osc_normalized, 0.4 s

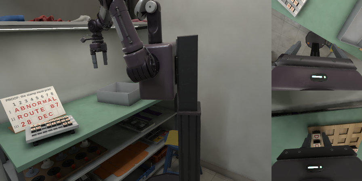R 243 -824 33, 0 0 -100, -90 44 0, 38. L 375 7 344, 0 0 -100, 0 -100 0, 110. Base. Camera -140 939 469, 31 -91 -27, -95 -30 -8

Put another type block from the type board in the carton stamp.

[0.005, 0.001, 0.001, 0.000, 0.000, 0.000, 0.61, 0.000, 0.000, 0.000, 0.000, 0.000, 0.000, -1.00, 0.000, 0.000, 0.000]
